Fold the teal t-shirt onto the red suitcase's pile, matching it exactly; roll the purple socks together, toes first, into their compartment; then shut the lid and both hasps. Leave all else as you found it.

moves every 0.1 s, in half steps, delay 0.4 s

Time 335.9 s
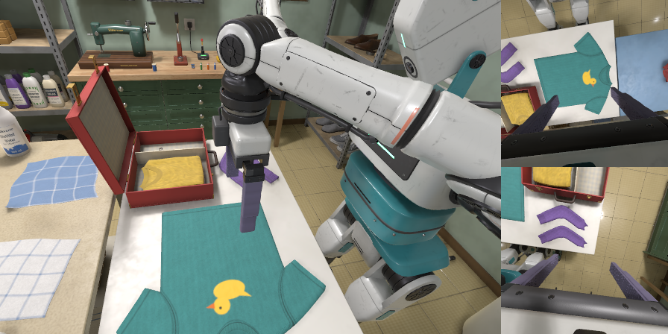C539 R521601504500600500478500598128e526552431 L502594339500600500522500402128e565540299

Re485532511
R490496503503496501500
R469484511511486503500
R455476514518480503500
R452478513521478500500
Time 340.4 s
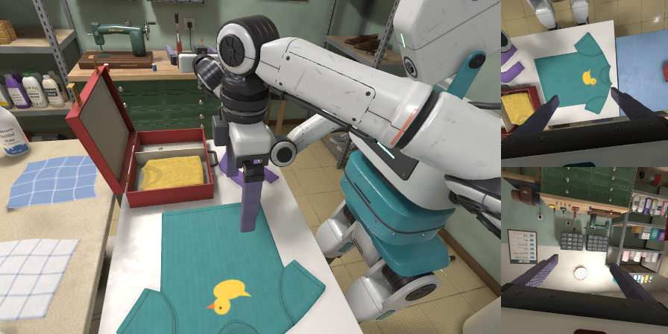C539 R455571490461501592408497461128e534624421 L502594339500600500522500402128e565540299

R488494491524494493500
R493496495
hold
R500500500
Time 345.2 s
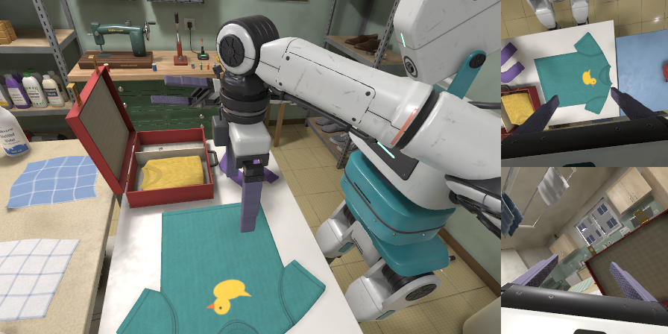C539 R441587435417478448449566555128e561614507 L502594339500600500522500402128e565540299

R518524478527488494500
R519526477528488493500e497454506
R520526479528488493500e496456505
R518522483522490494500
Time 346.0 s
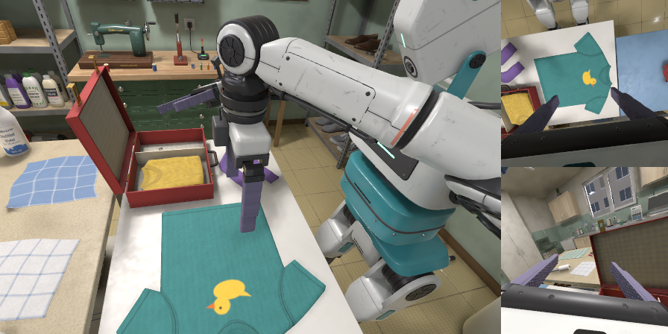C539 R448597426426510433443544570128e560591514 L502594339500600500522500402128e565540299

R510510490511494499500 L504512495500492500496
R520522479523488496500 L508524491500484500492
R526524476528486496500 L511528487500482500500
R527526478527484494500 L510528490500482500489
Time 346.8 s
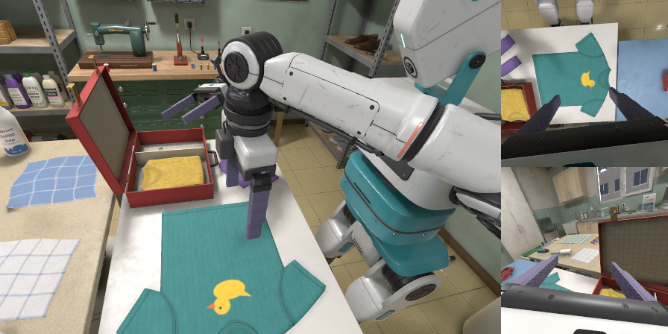C539 R454602421434526430438533571128e559589513 L504599337500600500533500405116e566541296

R530524485525484495500 L510528490500482500500e509498488
R530524485525482495500 L510528490500482500496
R530524485525482495500 L510526490500482500500
R531524487526482497492 L510528490500480500496
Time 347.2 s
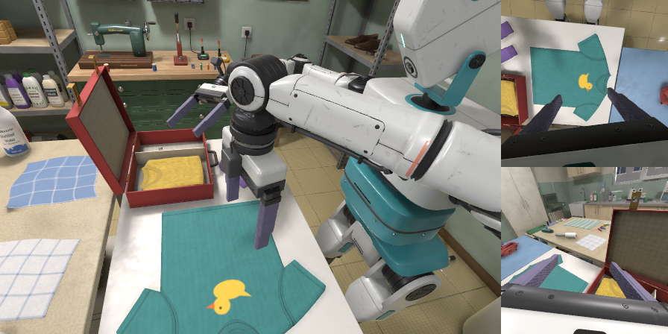C539 R460608417443542429430521568128e557589512 L506605334500600500546500411108e567542292

R531524487526482497500 L510528490502480499500
R531522487523482496484 L510528490500482500496
R531522489523482496500 L510528490500482500500
R532522488524482498492 L510526490500482500496
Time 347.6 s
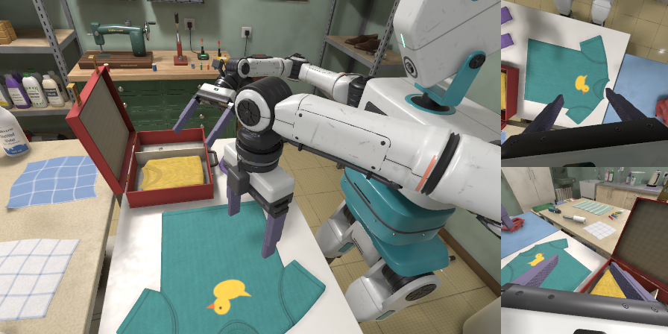C539 R467613414454557431422511561128e553588510 L508611332500600500558500419100e569542289

R532522488523482496500 L510526490500482500500
R532520491523480496492 L510526490500482500496
R530520492523480496500 L510528490500482500500
R530520492524480498492 L510528490500482500496
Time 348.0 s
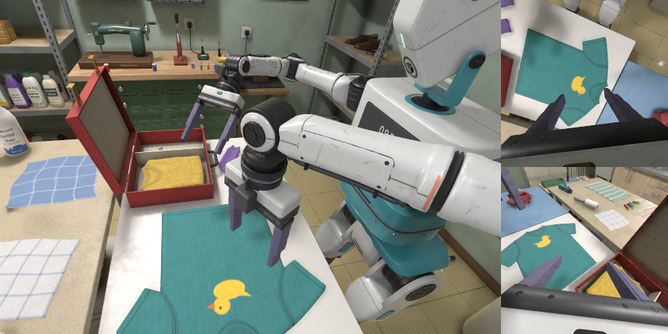C539 R474618412464570438414502551104e549587507 L510618330500600500569500428092e571543286

R532518491524480498500e476486479 L510528490500480500500
R533518493523480496492 L510526490500480500496
R531516494523480496500 L510526490500482500500
R529518495523480496492 L510528490500482500496
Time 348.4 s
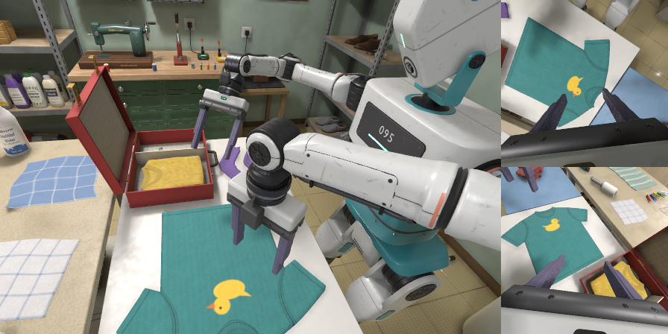C539 R481622409475581446407496538088e544587503 L513624328500600500579500438084e572545283

R529516495523480496500 L510528490500482500500e506502494
R530514497523480496492 L510528490500482500496e505502497
R530514497521480497500 L511526491500482500500e504504495
R529514497521480497492 L510526490500482500496
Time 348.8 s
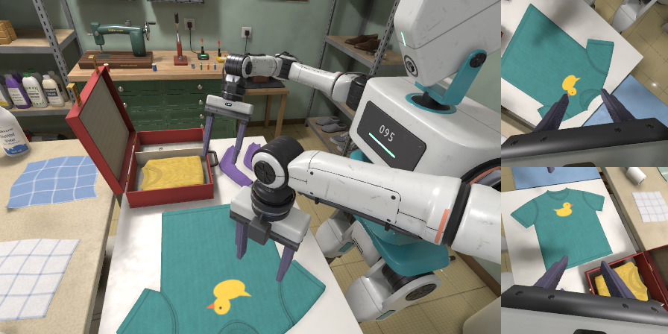C539 R488626408484590458403493522072e539584498 L515630325500600500587500451076e573546281

R529514497523480496500 L510526490500482500500e501516486
R529514497523480496492 L510528490502482499496e501524481
R529512497520478495500 L510528490502480499500e502522483
R529512497520478495492 L510528490500480500496
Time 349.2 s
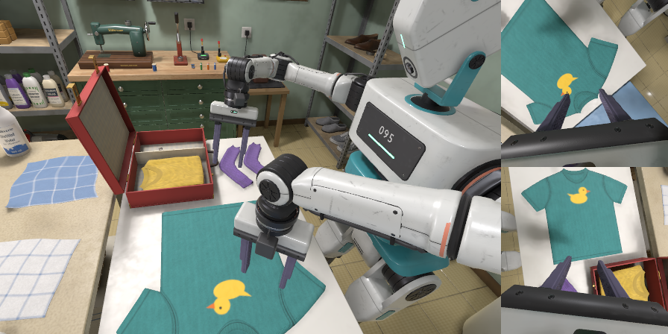C539 R494629407491596472400493505056e534583492 L517636323500600500593500463068e574546279

R528510500523480496500 L510528490498482501500
R525512499521482497500 L510528490500482500496e503514489
R516528500512488498500 L510526490500482500500e504518486
R504542500 L510526490500482500496e503522485
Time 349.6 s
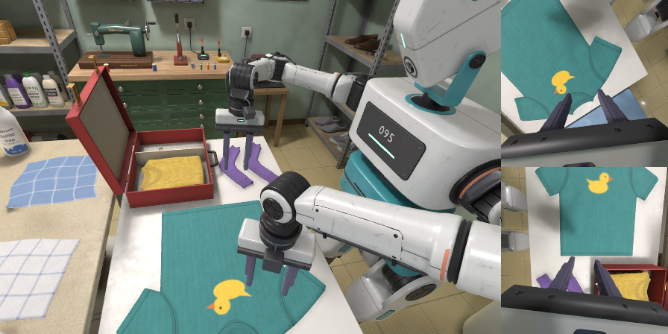C539 R500632407498599488401496488040e529581485 L519642321500600500597500477060e575550276

R500550500 L508526491500482500500e504520486
R500550500 L510528490500482500496e504522486
R502550499 L512528489500480500500e505518488
R501550497 L510528490500480500496e503518489
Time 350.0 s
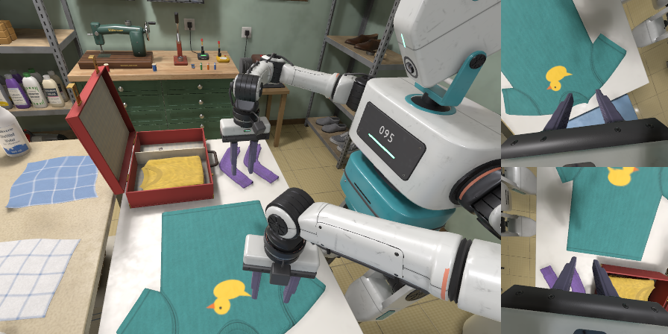C539 R505637407500600500403500477040e526580478 L522648319500600500600500491052e575553274

R500550500 L510528490500482500500e505524485
R500550500 L510528490500482500496e505528485
R500550500 L510528490500482500500e505522488
R500546500 L508524491500484500500
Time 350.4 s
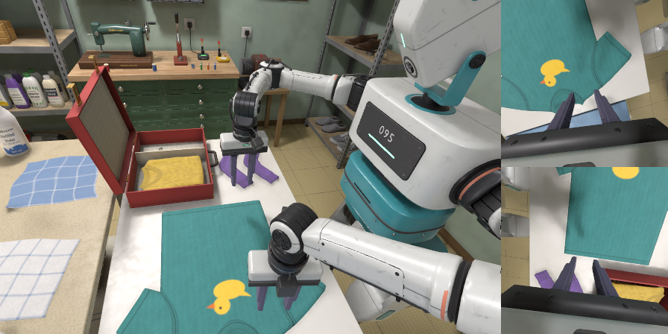C539 R505648406500600500403500477040e526585479 L524654316500600500600500506044e576558271

R499528498 L506514494500490500500
hold
hold
hold
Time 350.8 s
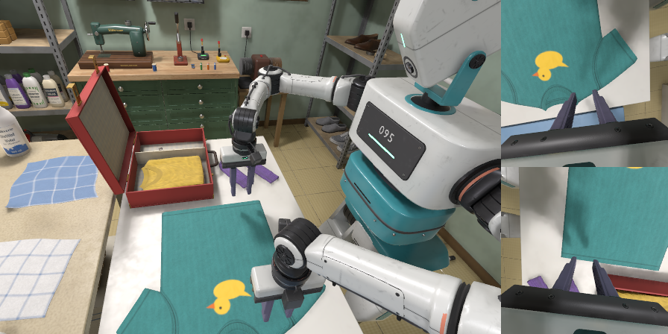C539 R505659406500600500403500477040e526590479 L526660314500600500598500520040e577563268

hold
R499514498 L498514501
R500528496 L497528499
R500532496 L497534499
R498530497e498506492 L497530499e493524500
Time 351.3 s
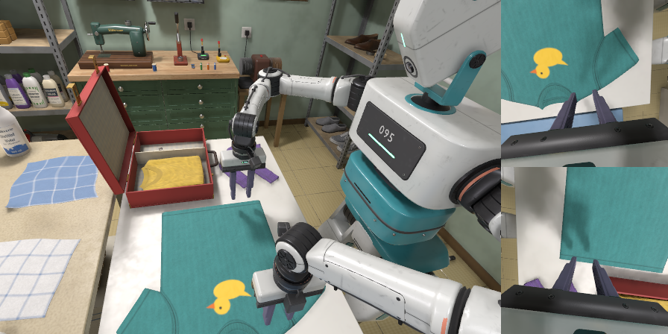C539 R505661406500600500403500477040e526592478 L527661314500600500597500523040e577564267

R498526497 L497526499e497528495
R498522497 L499522498e496524498
R499520498 L498518501e496516500
R500516500 L498516501
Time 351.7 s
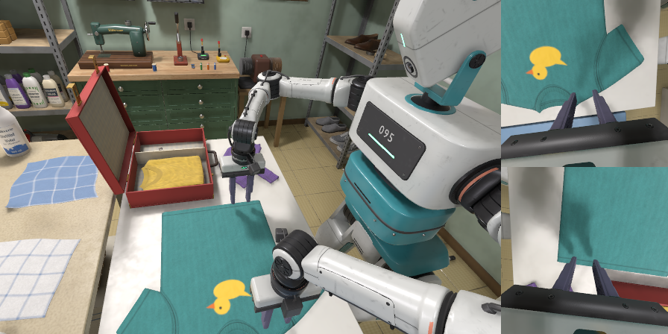C539 R505667406500600500403500477040e526594478 L526667314500600500597500522040e576566268

R500514500 L500514500
R500510500 L500510500
R500508500 L500508500
R500508500 L500508500
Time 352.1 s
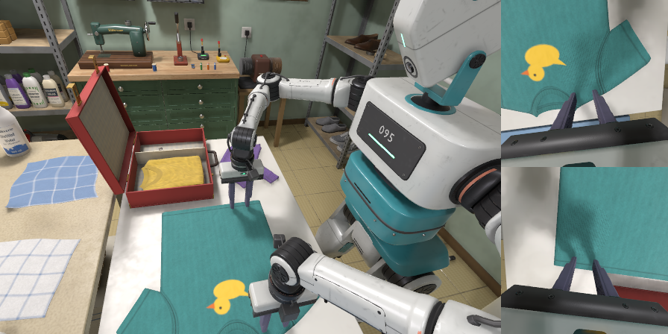C539 R504672405500600500403500477040e526595477 L526672314500600500597500522040e575571267

R500508500 L500508500
R500506500 L500506500
R502504499 L500504500
R502504499 L500504500
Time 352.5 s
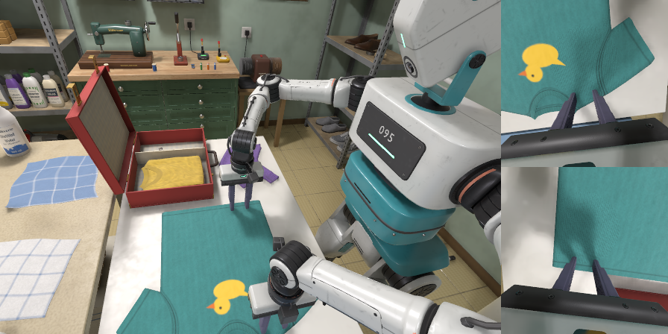C539 R504674405500600500403500477040e526596476 L526674314500600500597500522040e574572267

hold
R500504500
hold
hold
R500504500500500500494 L500504500500500500494
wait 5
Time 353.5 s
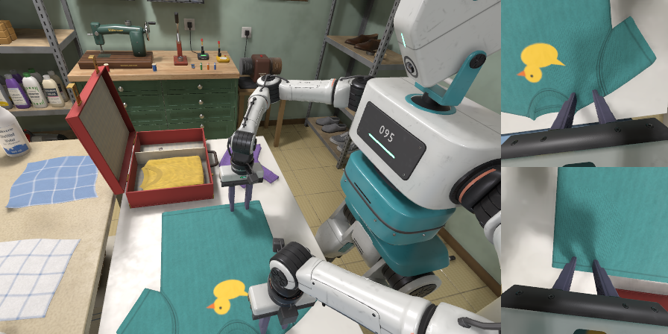C539 R504675405500600500403500477040e526597476 L526675314500600500597500522040e574573267

R500504500502500499495 L502504499500500500495
hold
R500504500500500500500
hold
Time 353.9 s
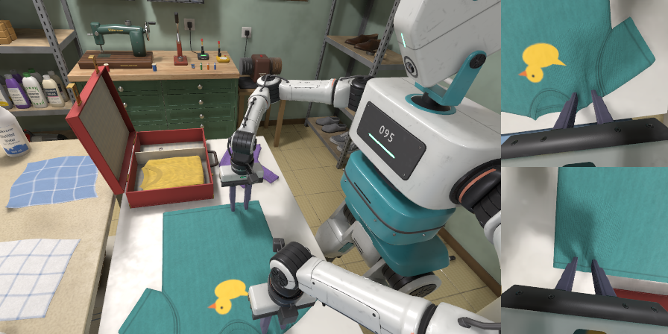C539 R504675405500600500403500477034e526597476 L526675314500600500597500522034e574573267

R500504500500500500495 L502504499499500498495
hold
hold
hold
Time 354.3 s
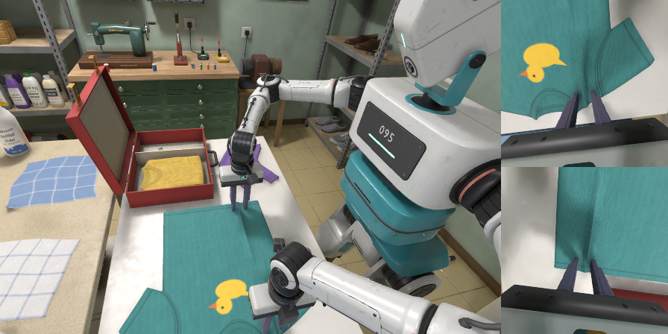C539 R504675405500600500403500477030e526597476 L526675314499600500597501522029e574573267

R502504499500500500495 L499504498500500500495
hold
hold
R501504502
R501504502500500500495 L502504499500500500495
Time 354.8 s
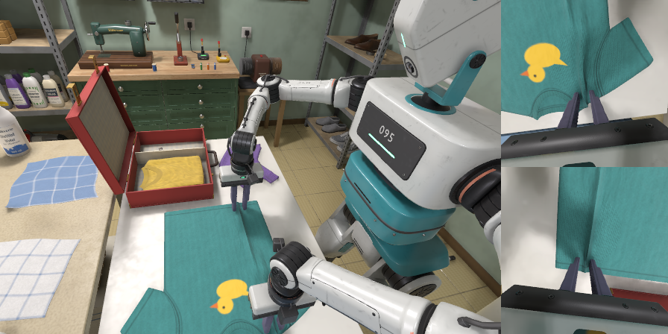C539 R504675405500600500403500477025e526597476 L526675314500600500597500522024e574573268

hold
hold
hold
R500504500501500497495 L502504499499500498495
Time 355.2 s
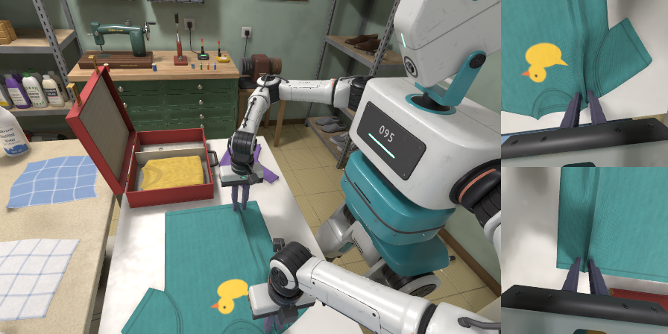C539 R504675405500600500403500477015e526597476 L526675314500600500597500522015e574573267

hold
R500504500500500500500
hold
R501504502500500500497 L500504500502500499497
hold
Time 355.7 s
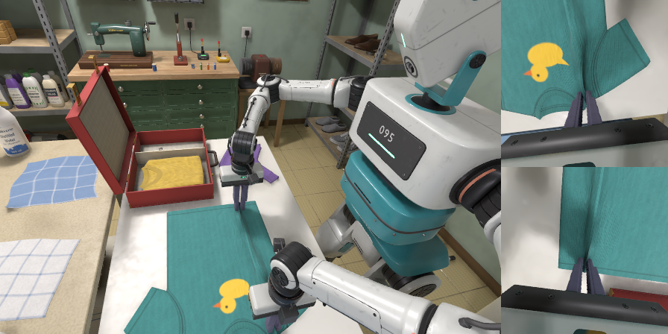C539 R504675405500600500403500477010e526597476 L526675314500600500597500522010e574573267

L501504497500498500503
hold
L500504500500500500495
hold
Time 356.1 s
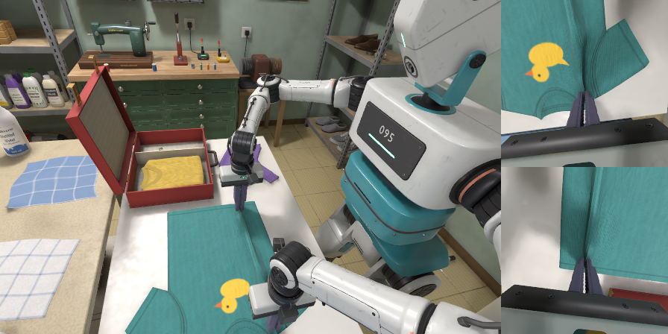C539 R504675405500600500403500477005e526597476 L526675314500600500597500522005e574573267

hold
hold
hold
hold
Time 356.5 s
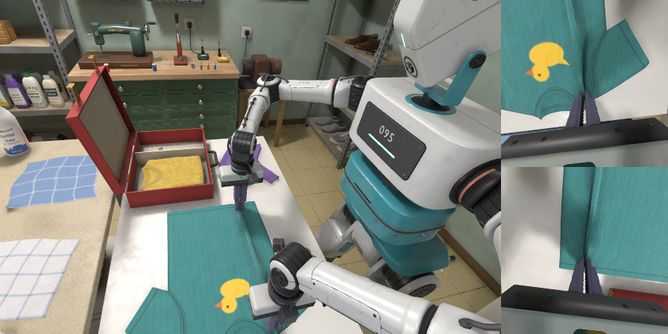C539 R504675405500600500403500477005e526597476 L526675314500600500597500523006e574573267

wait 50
R501498502 L501498497
R501492502 L501492497
R501486502500500500495 L501486497
R499480503 L502480499
R498478501 L502478499
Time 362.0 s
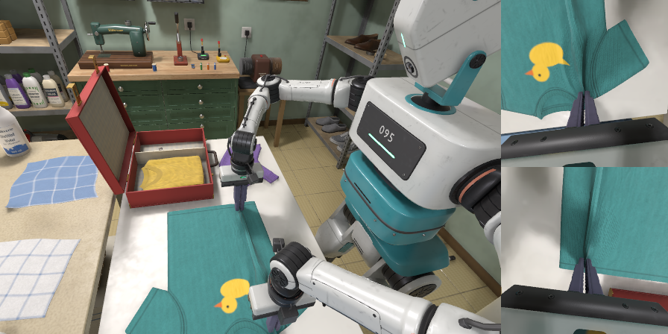C539 R504675405500600500403500477005e526597476 L526675314500600500597500523004e574573267

R498476501 L500476500
R501474502 L500472500
R501470502501500502500 L500470500498500501500
R503464501 L500466500
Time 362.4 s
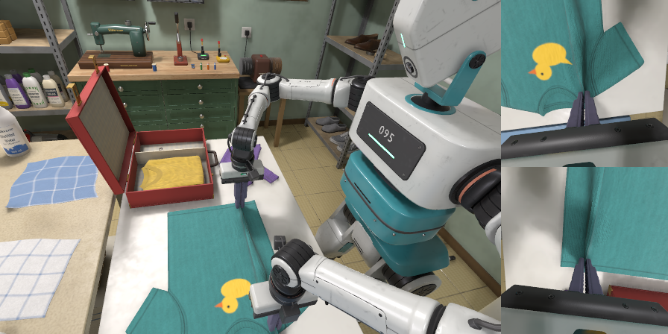C539 R504671405500600499403500477004e526596477 L526671313500600500597500523004e575572267

R503460501499500503500 L503460501499500503500
R503458501499500503500 L504456500499500503500
R504454500499500503500 L504454500499500503500e518474495
R505450501 L505450501499500503500
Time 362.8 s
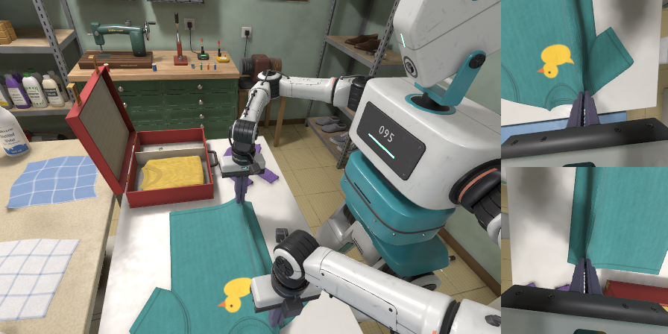C539 R504665405499600500403499477004e526593478 L526665313499600500597501523004e577569266

R506448503501500502500 L507448500
R506446503501500502500e500470504 L507446500498500501500
R505444501499500503500 L508446502499500503500
R508446502499500503500 L506446503
